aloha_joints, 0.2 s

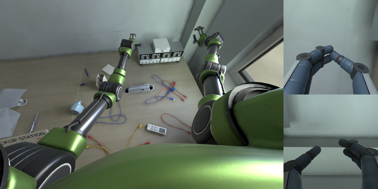R joints 39 62 32 33 -54 -53, 846 -661 1076, 100 2 0, 0 10 99, 41, tips 0 -29 146, 12 25 147, -12 34 147. L joints -24 53 49 -4 -52 5, 904 -120 1076, 94 -33 0, 0 0 -100, 0, tips 0 6 144, 12 -3 147, -12 -3 146. Torso joints 570. Base. Head -12 62. Camera 99 -17 1557, 46 -10 -88, -21 -98 0
[-0.411, 0.920, 0.861, -0.073, -0.909, 0.089, 0.00, 0.000, 0.006, 0.144, 0.012, -0.003, 0.147, -0.012, -0.003, 0.146, 0.680, 1.078, 0.551, 0.583, -0.938, -0.929, 0.33, 0.000, -0.029, 0.146, 0.012, 0.025, 0.147, -0.012, 0.034, 0.147, 0.570, 0.000, 0.000, 0.000, -0.211, 1.081]

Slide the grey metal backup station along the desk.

[-0.410, 0.921, 0.861, -0.073, -0.910, 0.089, 0.00, 0.000, 0.005, 0.144, 0.012, -0.001, 0.146, -0.012, -0.001, 0.145, 0.681, 1.079, 0.547, 0.584, -0.935, -0.931, 0.25, 0.000, -0.023, 0.146, 0.012, 0.020, 0.147, -0.012, 0.028, 0.147, 0.545, 0.000, 0.000, 0.000, -0.214, 1.080]
